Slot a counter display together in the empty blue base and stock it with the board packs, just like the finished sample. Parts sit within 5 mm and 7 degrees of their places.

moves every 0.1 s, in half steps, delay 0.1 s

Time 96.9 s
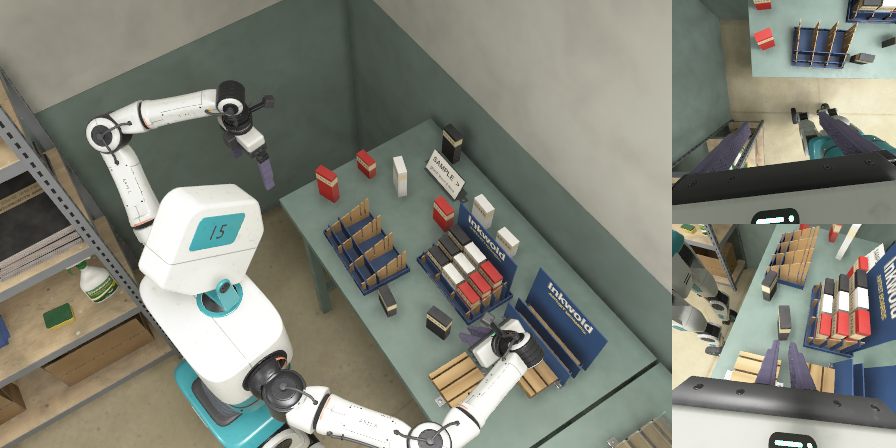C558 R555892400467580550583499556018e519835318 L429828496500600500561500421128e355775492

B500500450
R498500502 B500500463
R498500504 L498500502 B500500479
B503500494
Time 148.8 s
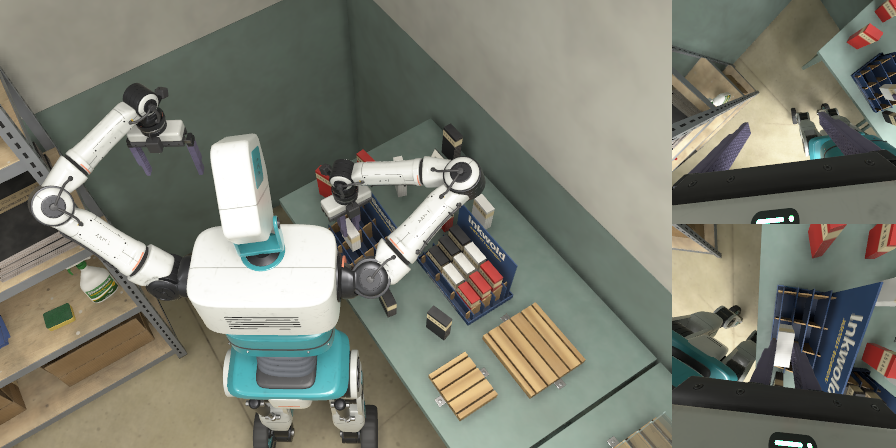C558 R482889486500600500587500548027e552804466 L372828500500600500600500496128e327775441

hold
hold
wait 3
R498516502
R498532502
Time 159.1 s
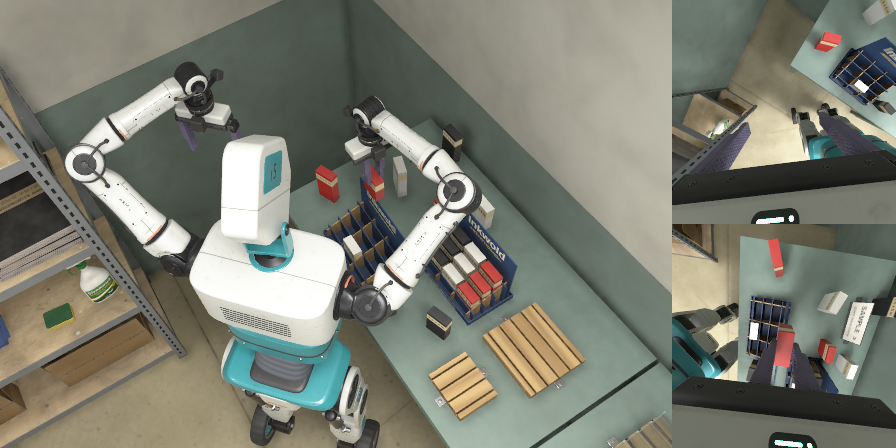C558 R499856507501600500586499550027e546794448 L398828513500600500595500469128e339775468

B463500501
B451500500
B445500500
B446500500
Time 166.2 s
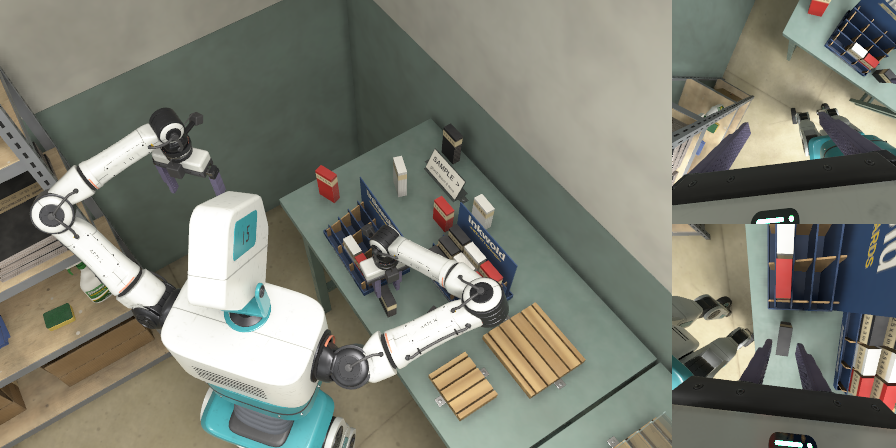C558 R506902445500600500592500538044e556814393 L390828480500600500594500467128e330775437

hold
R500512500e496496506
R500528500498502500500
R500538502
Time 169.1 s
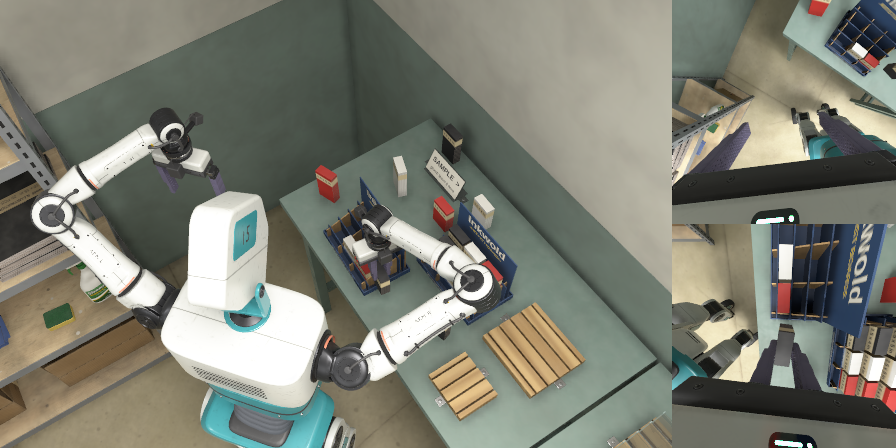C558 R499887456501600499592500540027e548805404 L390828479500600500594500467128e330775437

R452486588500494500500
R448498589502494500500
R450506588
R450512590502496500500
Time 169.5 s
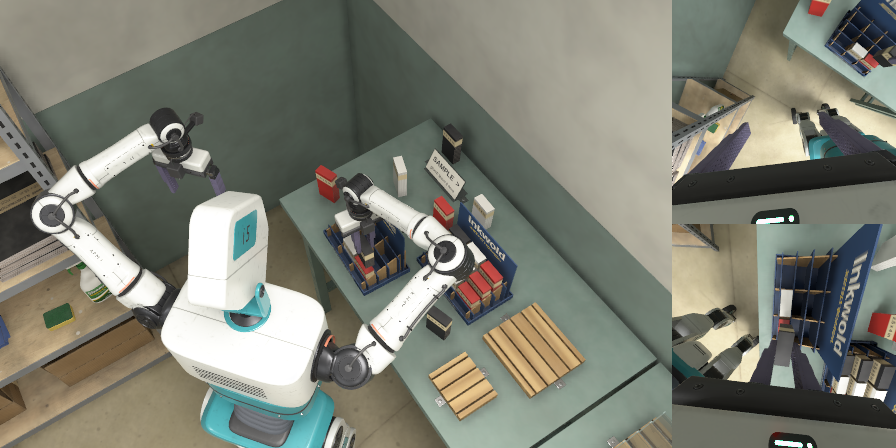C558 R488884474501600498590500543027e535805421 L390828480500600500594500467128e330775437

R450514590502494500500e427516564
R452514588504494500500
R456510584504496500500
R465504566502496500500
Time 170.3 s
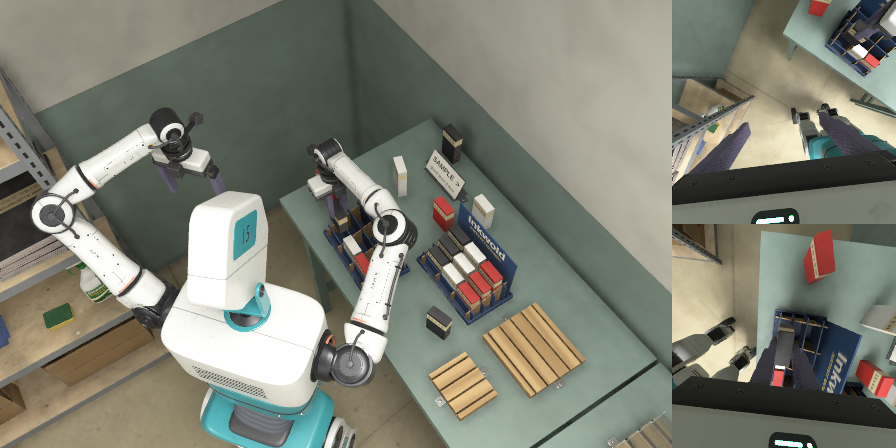C558 R473887501501600499588500548027e511812438 L390828480500600500594500467128e330775437

hold
hold
hold
hold
R500518500
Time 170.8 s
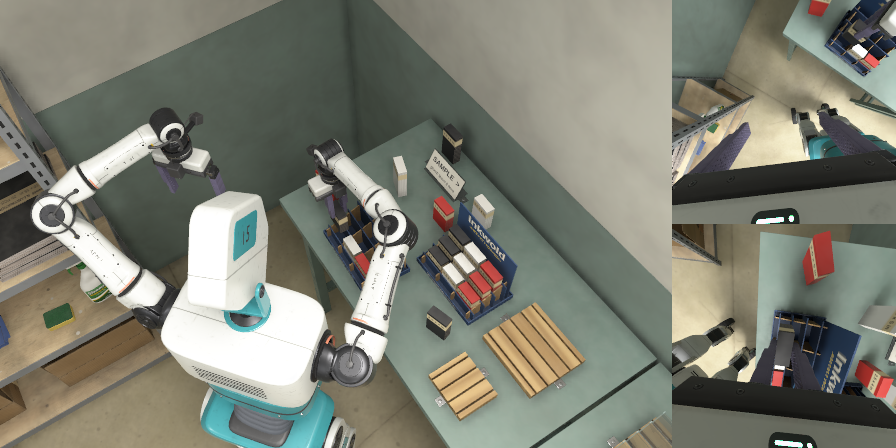C558 R473887501501600500588500548027e512812437 L390828480500600500594500467128e330775437

R500538500
R500548500
R500544500
R502540500
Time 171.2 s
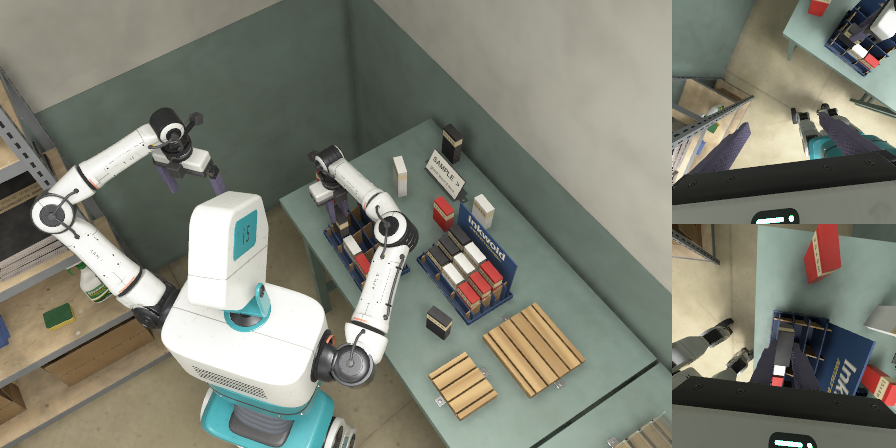C558 R473896501501600499588500548027e512817438 L390828480500600500594500467128e330775437

R504538502
R502538502
R498538500
R498538500
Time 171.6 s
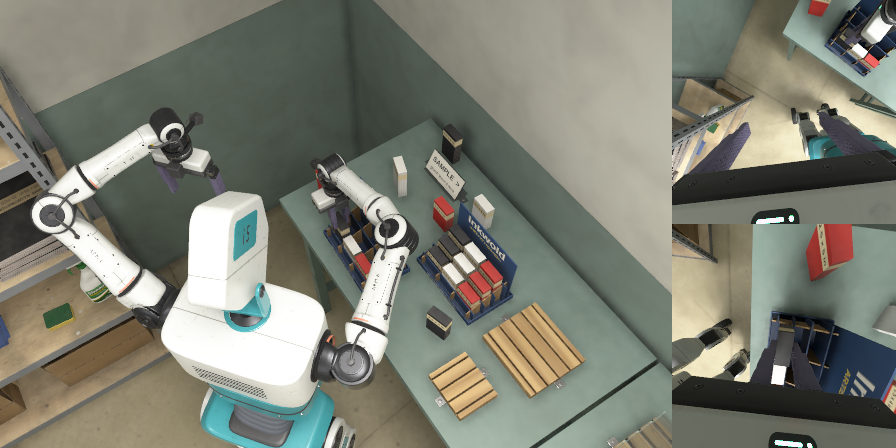C558 R473904502500600500588500548027e512821439 L390828480500600500594500467128e330775437

R500538500
R500530500
R500518498
R500508500
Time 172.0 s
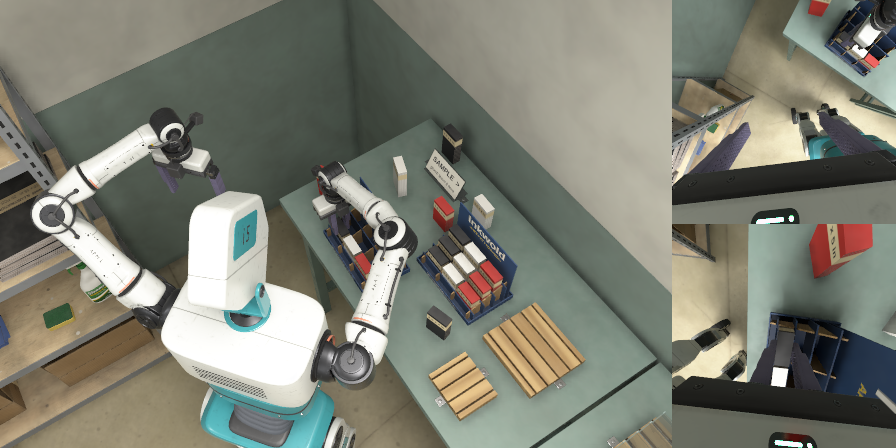C558 R473911501501600500588500548027e512824440 L390828480500600500594500467128e330775437

R500502500
hold
hold
R500500500500500500510
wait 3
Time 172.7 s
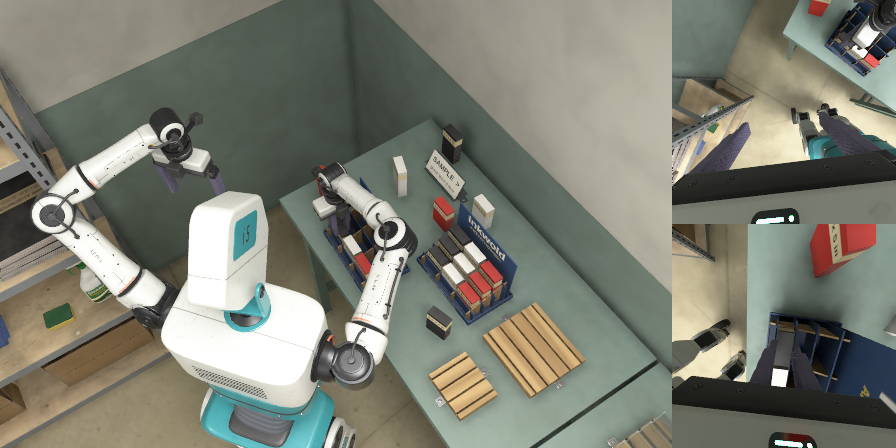C558 R473911501501600500588500548027e512825440 L390828480500600500594500467128e330775437

hold
hold
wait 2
R500482500
R500464500
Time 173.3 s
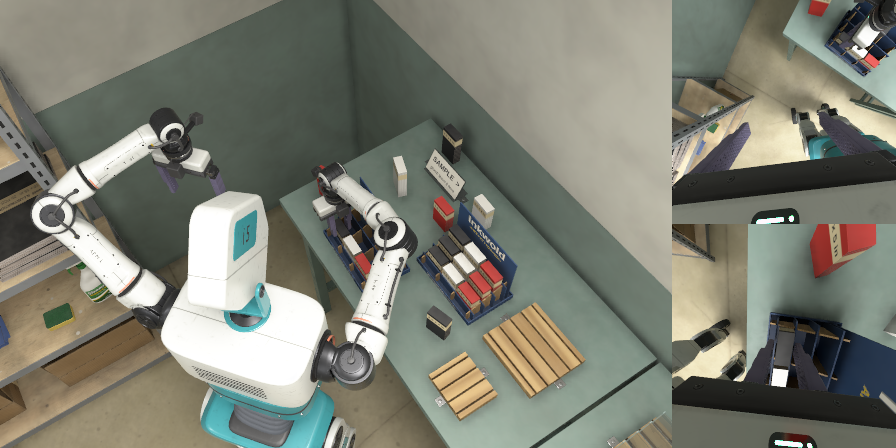C558 R473910501501600500588500548037e512824440 L390828480500600500594500467128e330775437

R504452496
R511452485500498500500
R534460462500494500500e547460472
R555472437500492500500
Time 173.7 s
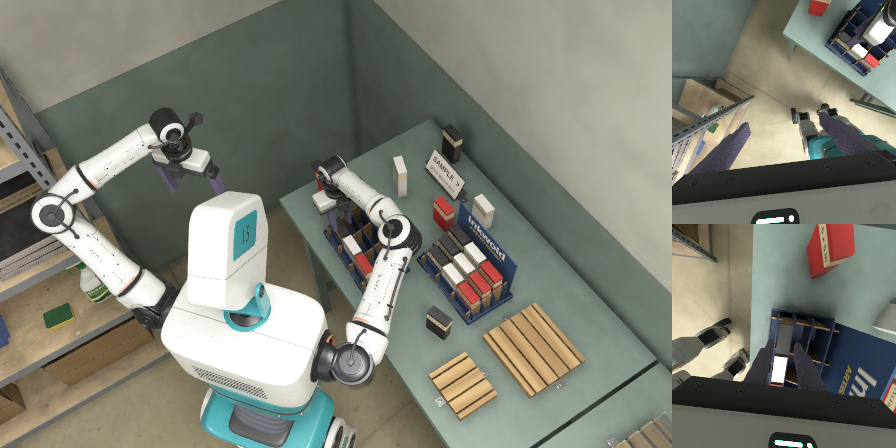C558 R477900498501600500587499550037e517817436 L390828480500600500594500467128e330775437

R568482423498492500500
R572490418498490500507
R572494416498490500500
R572496414498490500500
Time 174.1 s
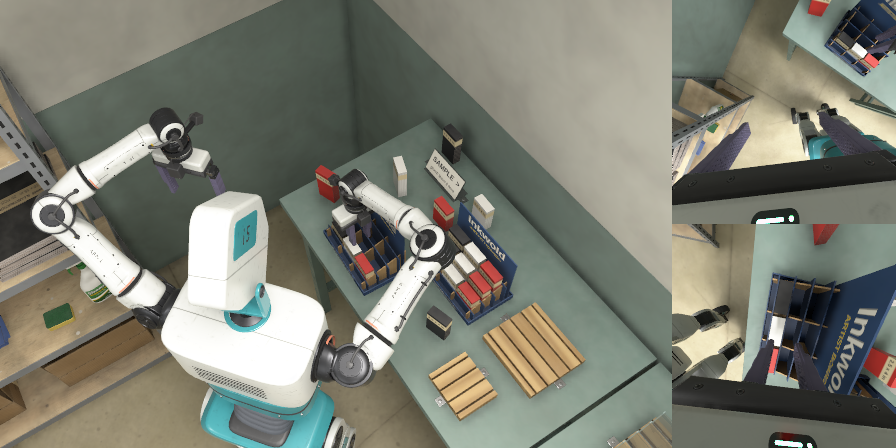C558 R492897481501600501583499556037e536812422 L390828480500600500594500467128e330775437

R574498414498490500500
R574498414498490500500e564494413
R574500414498488500500
R574500414498488500500
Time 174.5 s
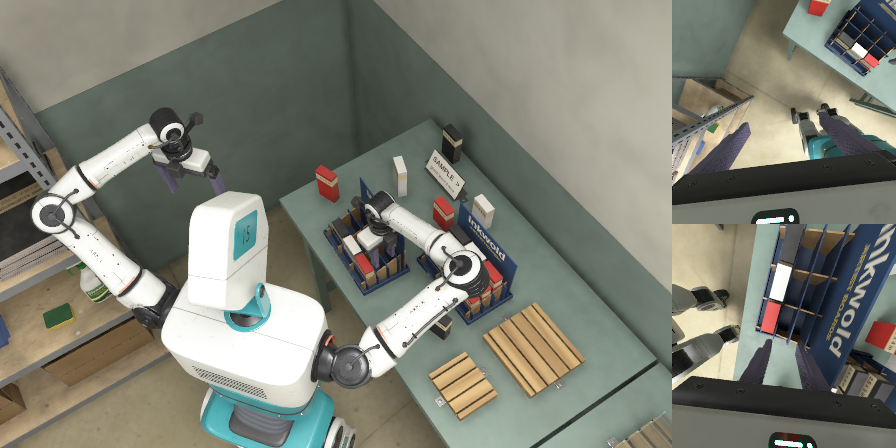C558 R508897462500600501578499562044e551811403 L390828480500600500594500467128e330775437

R574500414498490500500
R574500414498490500500
R572502414496490500500
R574502416498490498500
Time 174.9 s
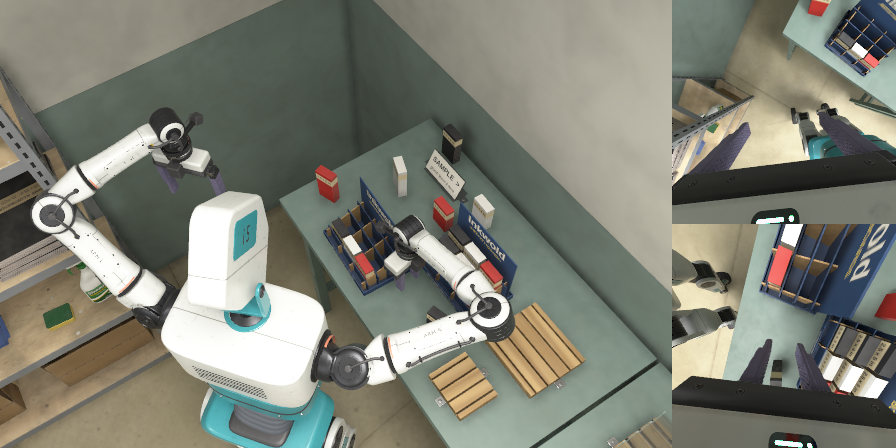C558 R524896444499600501573500568044e561817379 L390828480500600500594500467128e330775437

R574500416498490498500
R570498419498490500500
R555500437498492500500
R536500458
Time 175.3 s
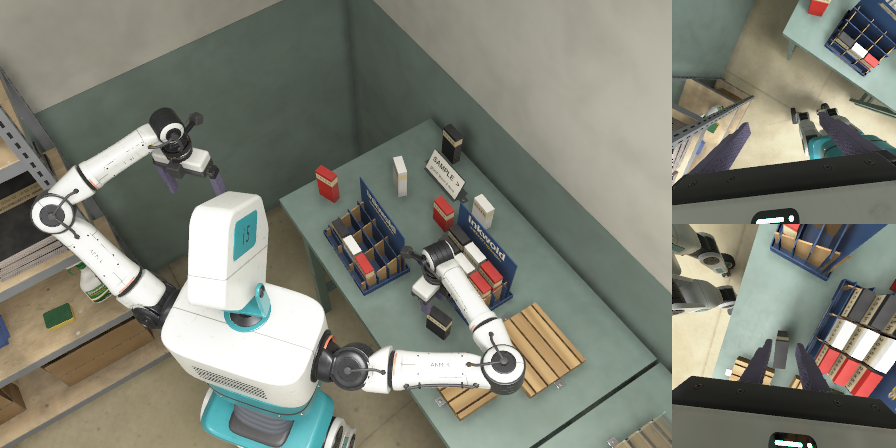C558 R538896428499600501568500573044e562827356 L390828479500600500594500467128e330775437

R519500479496498498500
hold
hold
hold
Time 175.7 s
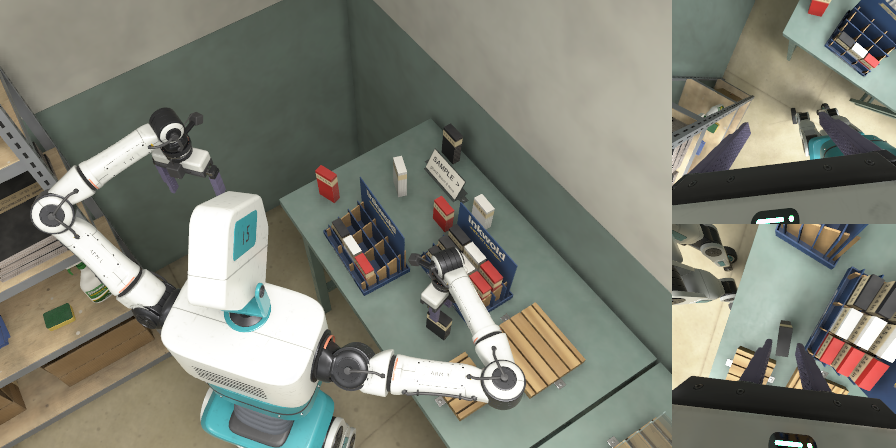C558 R540896426500600500567500574044e562828354 L390828480500600500594500467128e330775437

R500514500500500498500
R500528500
R500538500
R500542500
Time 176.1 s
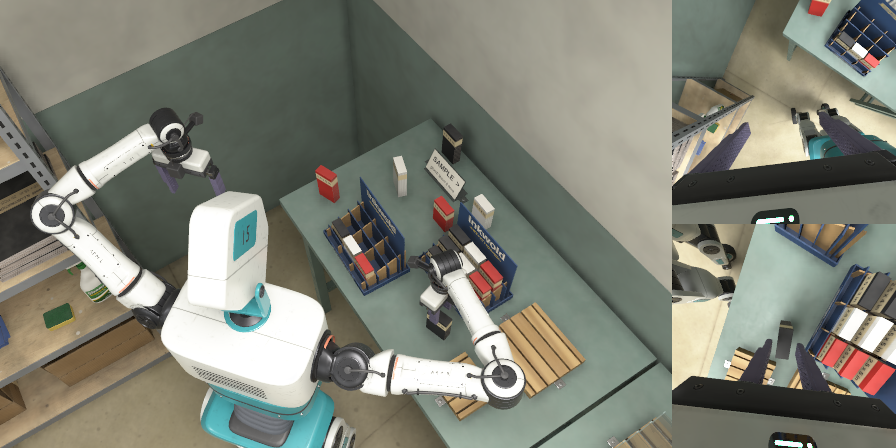C558 R540901425500600500567500574044e562829354 L390828480500600500594500467128e330775437

R500536500
R500526500
R500514500
R500504500
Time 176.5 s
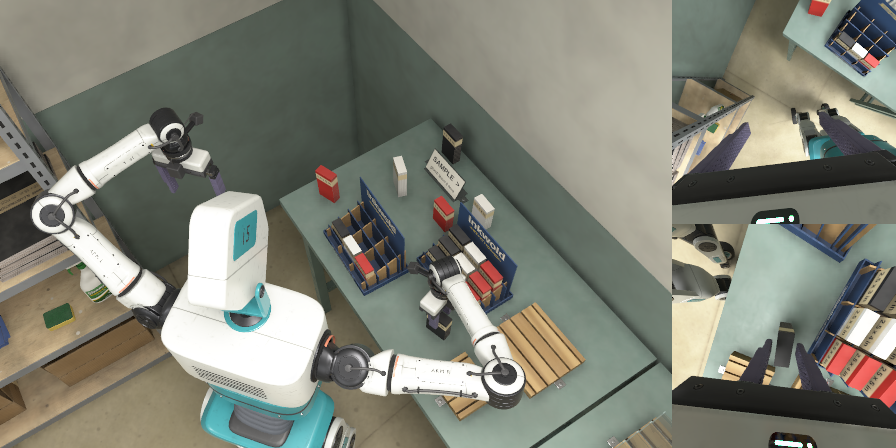C558 R540908425500600500567500574044e562830355 L390828480500600500594500467128e330775437

hold
R500498500500500500460
R500500500500500500460
R500500500500500500460
hold
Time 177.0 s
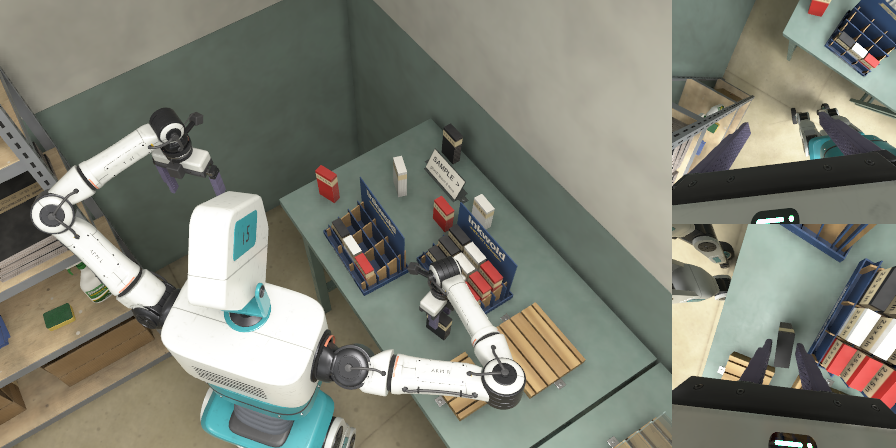C558 R540907425500600500567500574030e562830355 L390828480500600500594500467128e330775437

R500500500500500500470
hold
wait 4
R500484500
R498466502
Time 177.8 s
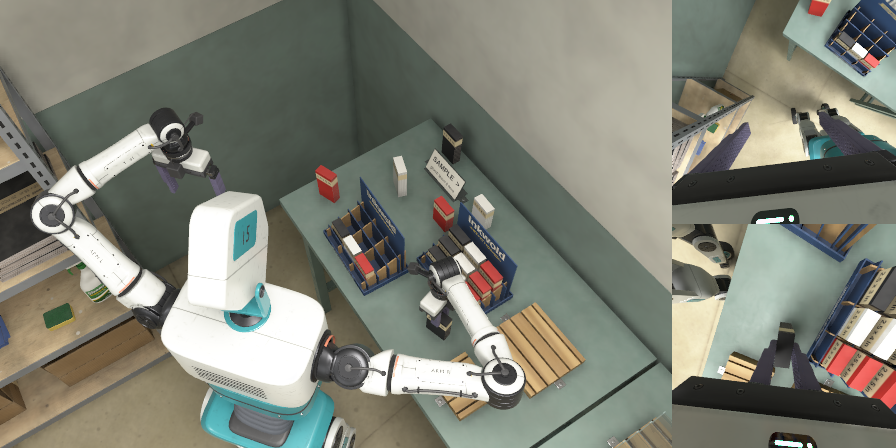C558 R540906425500600500567500574027e562830354 L390828480500600500594500467128e330775437

R484456511502504500500
R469454522500506500500
R446454537500510500500
R428456550500514500500
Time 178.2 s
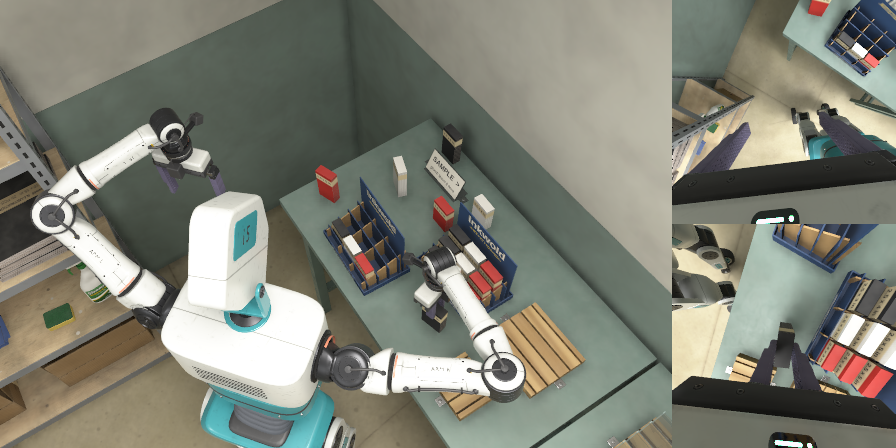C558 R533897430501600500571499571027e563825361 L390828479500600500594500467128e330775437

R418460554500514500500e493444594
R415464556500514502500e485442595
R417466558500516502500
R415468558502516502500
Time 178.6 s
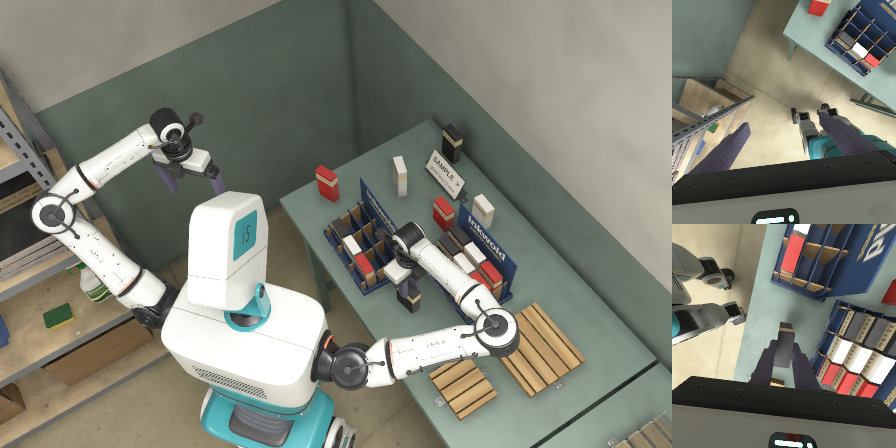C558 R515888442501600499578500562027e559814382 L390828480500600500594500467128e330775437

R415470558502516500500
R415470556502516500500e454458588
R415472558500516502500e446460585
R415472558500516502500
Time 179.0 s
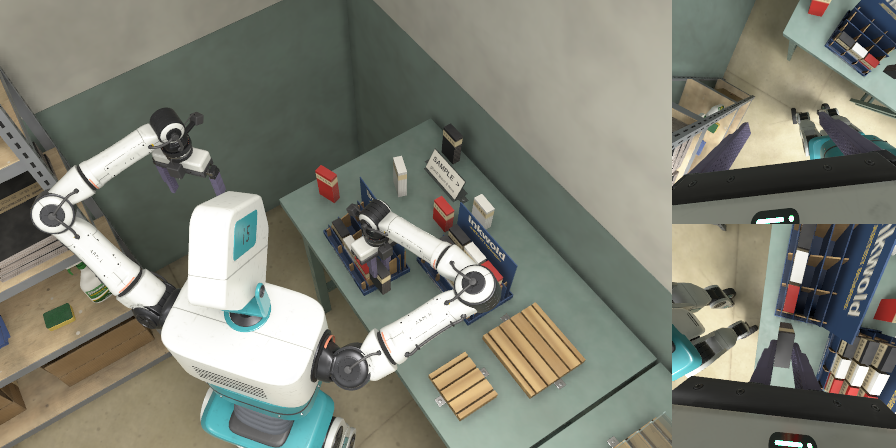C558 R497882454501600499585500552027e549805402 L390828480500600500594500467128e330775437

R415476558502516500500
R418480554502514500500
R438490541502510502500
R461498528502508502500
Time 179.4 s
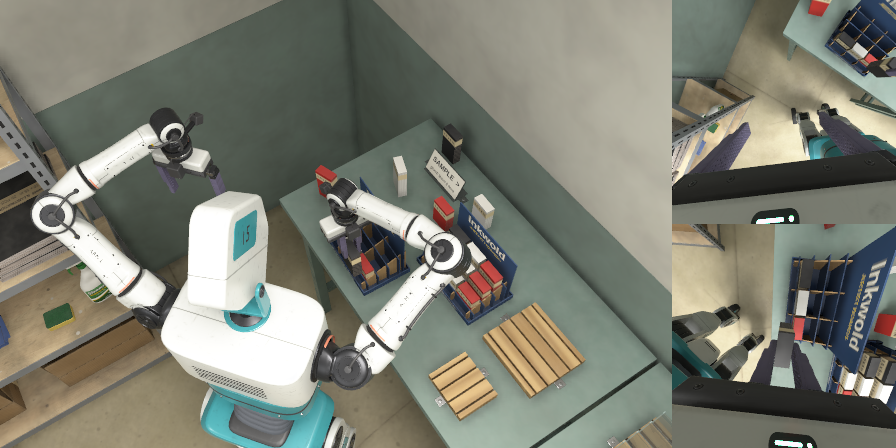C558 R480878465501600499590500543027e536801417 L390828480500600500594500467128e330775437

R483500513
hold
R500500500
hold
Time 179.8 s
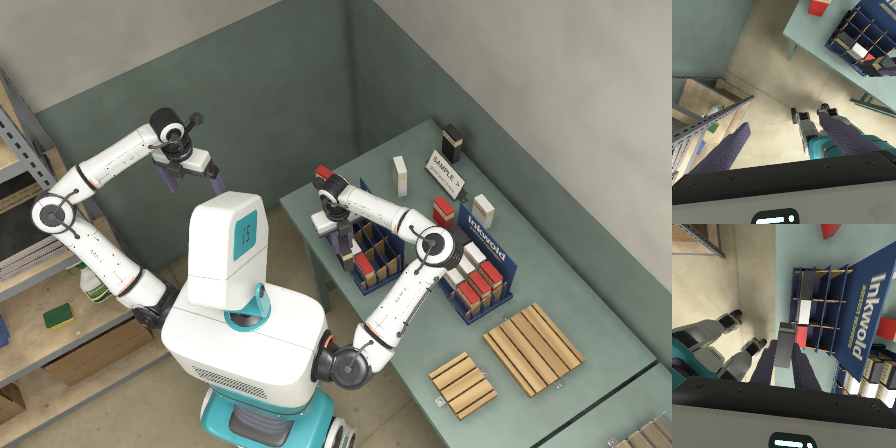C558 R477878467500600500591500541027e534801419 L390828480500600500594500467128e330775437

B500500501
B500500506
B500500513
B500500513
B503500506
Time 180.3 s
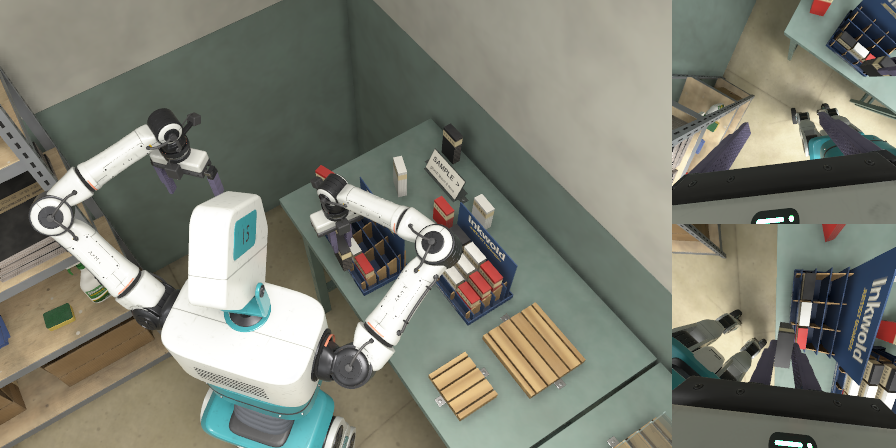C558 R475878468500600500590500543027e533801422 L387828479500600500595500469128e328775434

B512500501
B527500500
B542500500
B552500500
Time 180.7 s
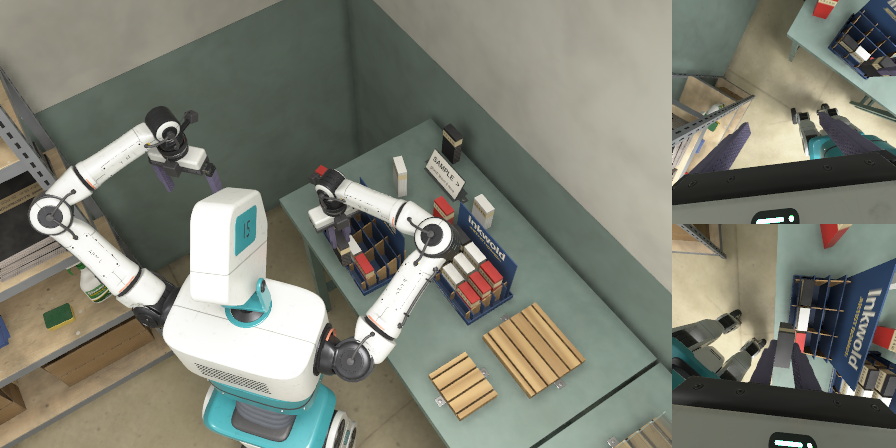C558 R477878475500600501590499544027e536801432 L389828485500600501595500470128e331775444

B555500500
B551500500
B542500500
B528500500
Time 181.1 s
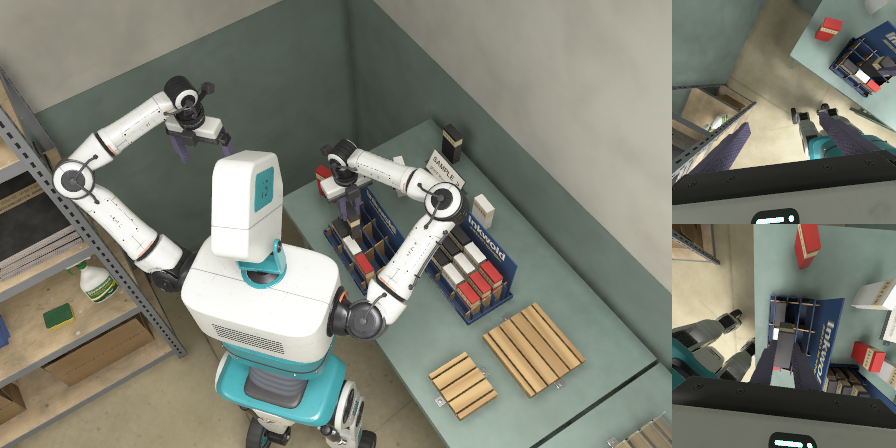C558 R484879498500600500590500544027e542801453 L396828508500600500595500470128e338775465

B512500501
B501500507
B498500517
B499500522
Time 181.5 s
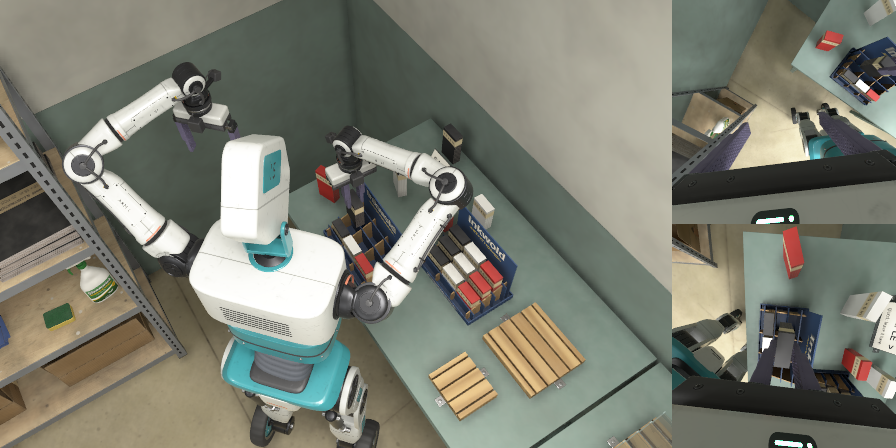C558 R484878503500600500589500545027e542801458 L396828512500600500596500471128e338775465

B500500515
hold
hold
B500500500
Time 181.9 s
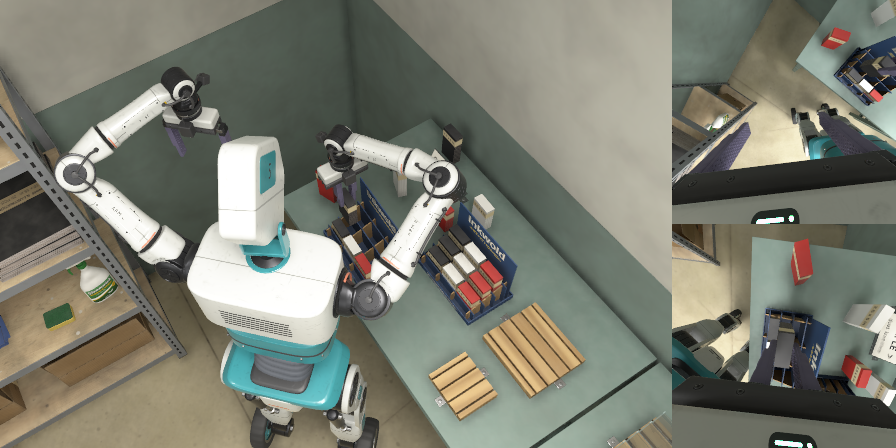C558 R480878505500600500587500548027e541801461 L392828510500600500597500474128e336775463

hold
hold
hold
hold
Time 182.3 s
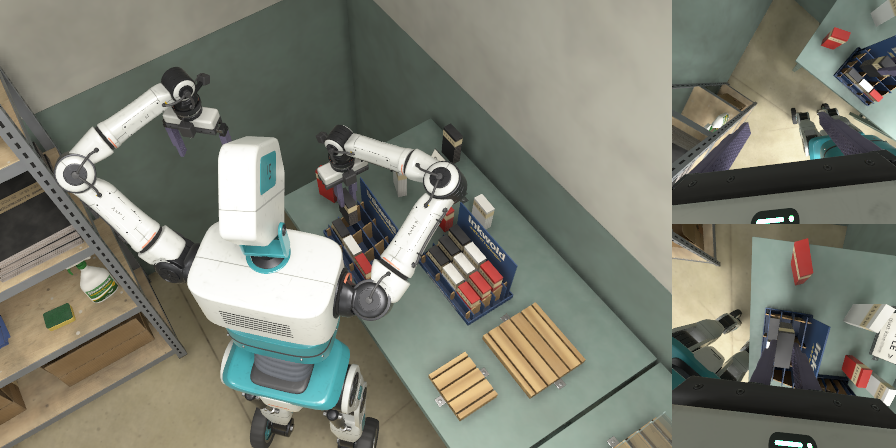C558 R480878505500600500587500549027e541801461 L392828510500600500597500474128e336775463

R502518502
R504536504
R502544504
R500542502
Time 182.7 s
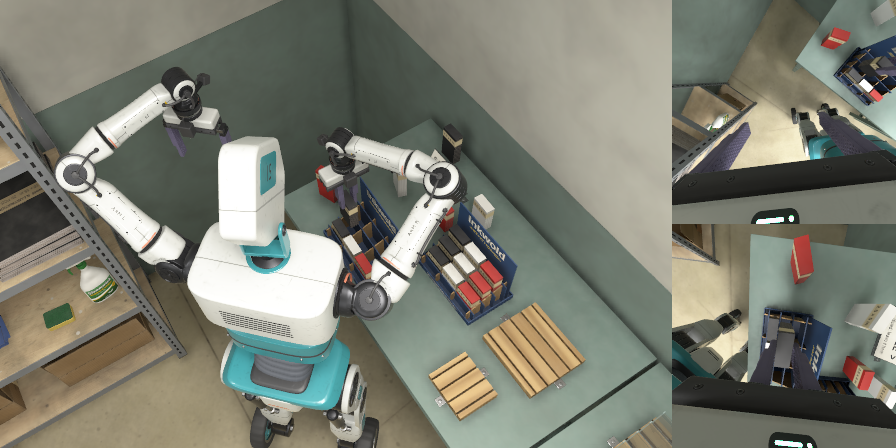C558 R481884505500600500587500549027e541804463 L392828510500600500597500474128e336775463

R502540500
R502538502
R502538500
R500538498
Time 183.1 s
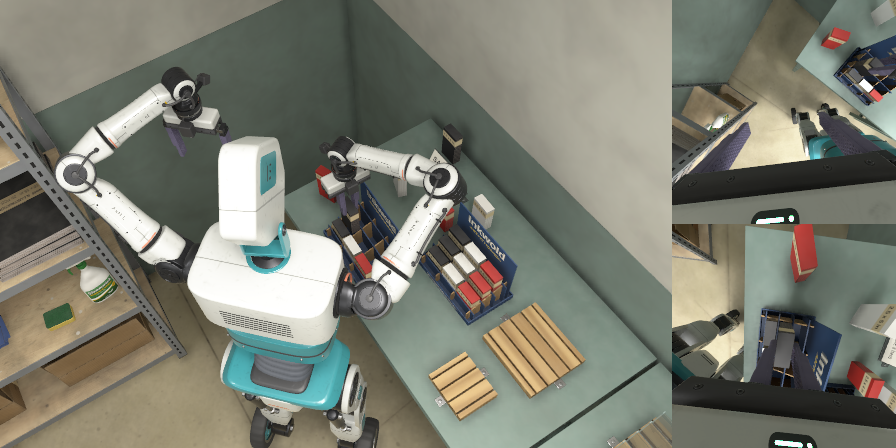C558 R481892506500600500587500548027e541808464 L392828510500600500597500474128e336775463

R500536500
R498536500
R500538500
R500538500
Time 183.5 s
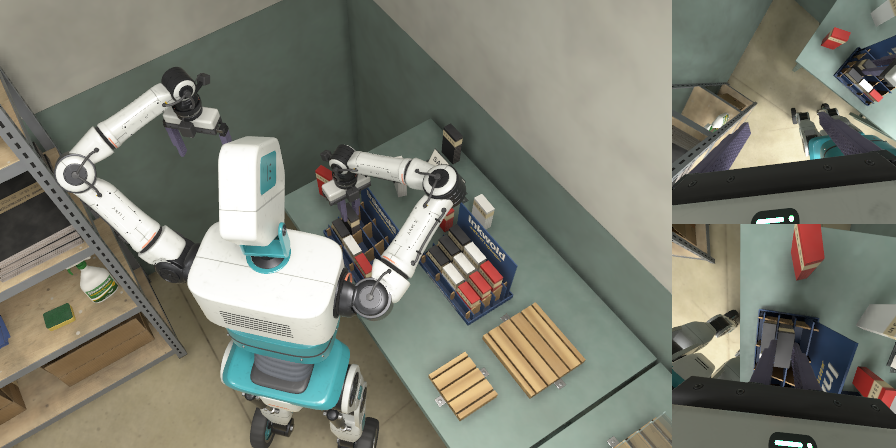C558 R481901505500600500587500549027e541812466 L392828510500600500597500474128e336775463

R500528500
R500518500
hold
hold
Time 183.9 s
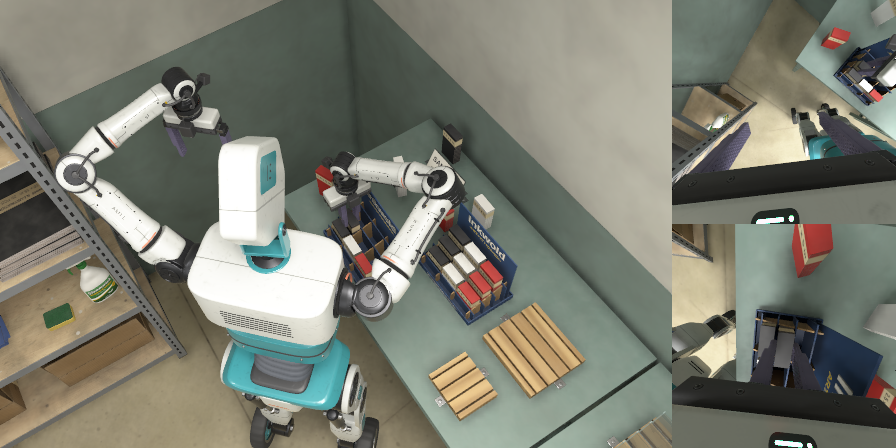C558 R481906505500600500587500548027e541814467 L392828510500600500597500474128e336775463

hold
R500500500500500500510
hold
hold
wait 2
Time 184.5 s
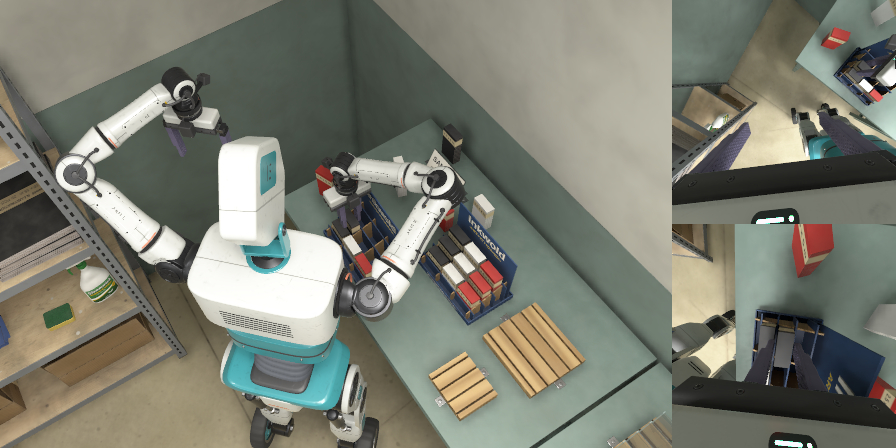C558 R481906506500600500587500548037e541814467 L392828510500600500597500474128e336775463

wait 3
R500484500e498484496
R500464500
R500438500
R500418500
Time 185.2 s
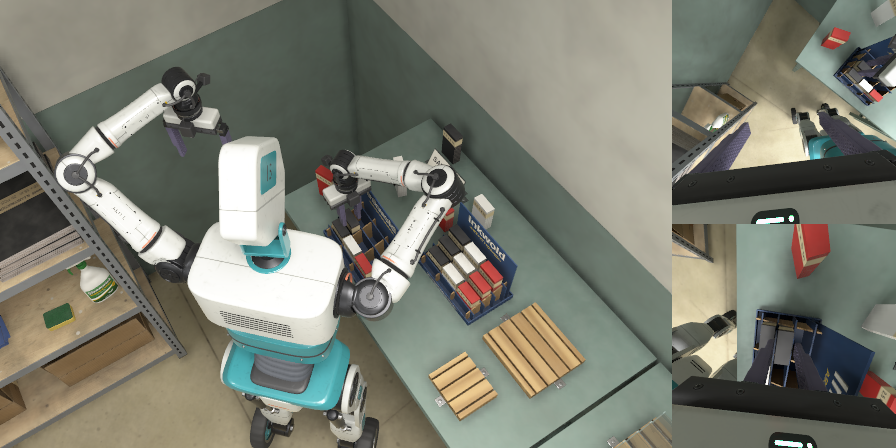C558 R481901505500600500587500549037e541810466 L392828510500600500597500474128e336775463

R504402500
R508398500
R524406503
R544422506498500500507
